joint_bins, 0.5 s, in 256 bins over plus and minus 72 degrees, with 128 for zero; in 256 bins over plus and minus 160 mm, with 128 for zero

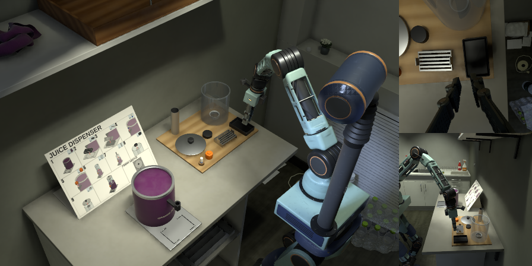R joints 6 41 -23 98 33 42 -60, 540 -188 917, 13 6 -99, 21 -98 -3, 22. Torso joints 395. Base. Camera -401 1051 2245, 52 -52 -68, -69 -72 2

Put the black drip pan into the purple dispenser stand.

123 132 126 130 132 120 141 41 128 128 128 128
